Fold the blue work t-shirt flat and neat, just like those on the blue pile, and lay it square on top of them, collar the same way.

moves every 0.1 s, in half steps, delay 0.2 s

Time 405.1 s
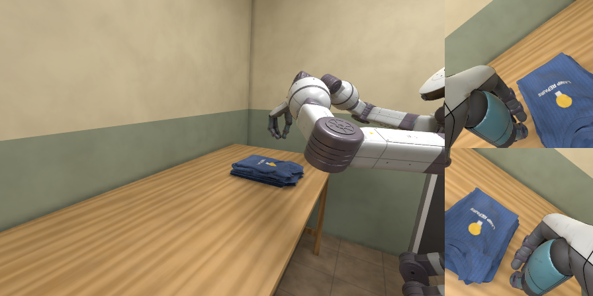C514 R622545549512599492417514555004t522546653i530570654m506570655e728528598 L575545504510599494583489445004t521454653i530430655m506429655e576530388

R506494491 L543494468499500496500
R503494492 L537496473
R501494494 L530496478498500498500
L518500487
hold
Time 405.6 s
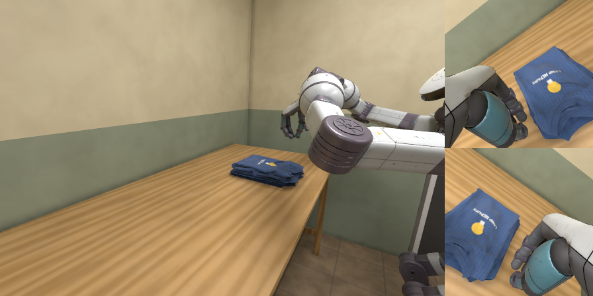C514 R623543547512599492417514555004t522546653i530570654m506570655e727527598 L587543495511599493583487445004t521454653i530430655m506429655e576529381

hold
R500500500
hold
hold
hold
hold
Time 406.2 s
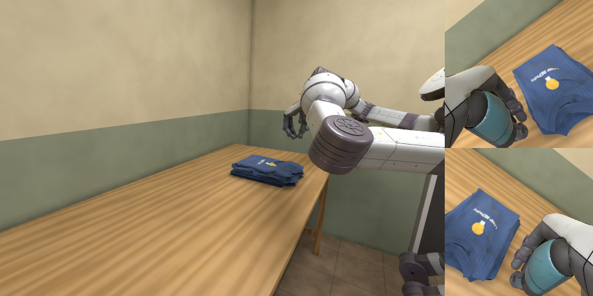C514 R623543546512599492417514555004t522546653i530570654m506570655e727527598 L589543494512599493582486445004t521454653i530430655m506429655e576529381

R500500500
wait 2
R489504506
R476508512500500502500
R465514517
R460518520
R454520523502500502500
R449522526e479506495
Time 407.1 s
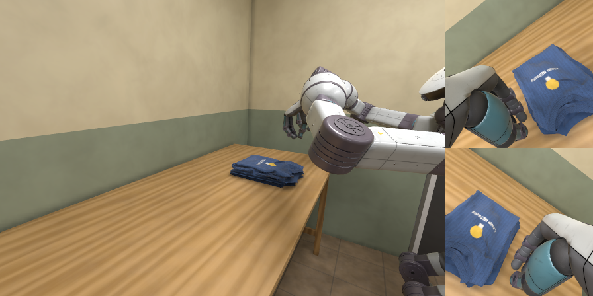C514 R619544549511599492417514555004t522546653i530570654m506570655e725528597 L589543494512599493582486445004t521454653i530430655m506429655e576528381

R445526528502500502500e479506495
R441528529
R438532531503500505500
R434534532
R432536534503500505500
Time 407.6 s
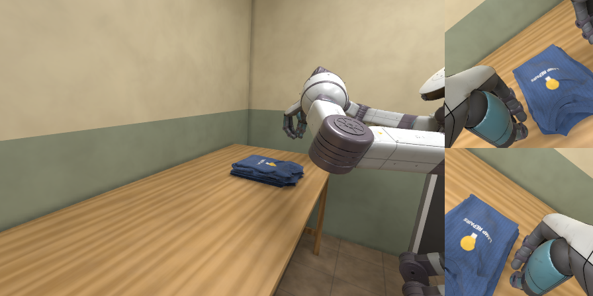C514 R605550556510599493417513555004t522546653i530570654m506570655e718530596 L589543494512599493582486445004t521454653i530430655m506429655e576528381

R430538531503500505500e467514489
R430542531503500507500e469514489
R430540531503500507500e466518486
R428542533503500507500e462520484
R424542534505500507500e458518481
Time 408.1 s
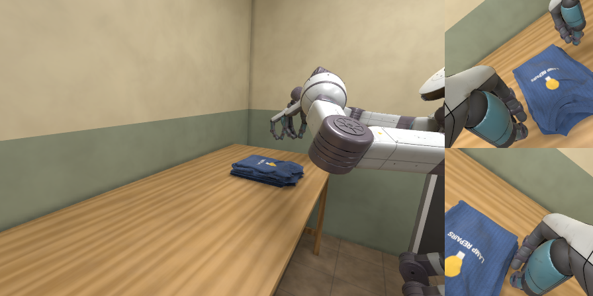C514 R586561565507600495417509555004t522546653i530570654m506570655e708535592 L589543494512599493582486445004t521454653i530430655m506429655e576528381

R424544532505500507500e457524479
R428542531505500509500e459522479
R437542526e465518480
R448546520503502507500e470520483
R463546514
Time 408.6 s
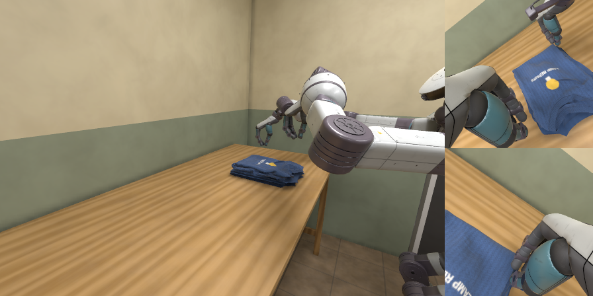C514 R566572574503600498416504555004t522546653i530570654m506570655e696540587 L589543494512599493582486445004t521454653i530430655m506429655e576528381

R476546508503500505500
R485546506
R491548503
R494542501
R496538499500500500500
